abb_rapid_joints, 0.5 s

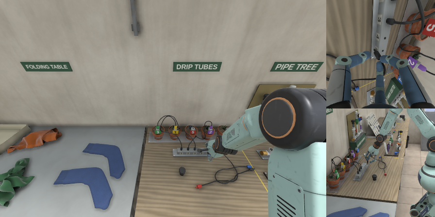R joints 8 25 121 6 -5 10, 519 -85 912, 51 -10 -86, 77 -38 50, 18, tips 0 -34 147, 8 2 145, -9 3 146. Torso joints 282. Base. Camera 60 210 1550, 82 0 -58, 0 -100 0
MoveAbsJ [8.3,25.5,121.4,6.0,-5.5,10.2], vmax, fine, tool0;
g_MoveTo 18.4;
Set_thumb [0.0,-33.9,146.8];
Set_index [7.8,2.2,145.3];
Set_middle [-9.2,2.5,145.7];
Set_torso [282.3];
Set_base [0.0,0.0,0.0];

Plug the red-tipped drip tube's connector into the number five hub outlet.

MoveAbsJ [8.7,27.3,123.5,1.1,-17.4,1.1], vmax, fine, tool0;
g_MoveTo 3.4;
Set_index [2.6,1.5,142.9];
Set_middle [-2.1,1.5,142.6];
Set_base [0.1,0.0,0.0];
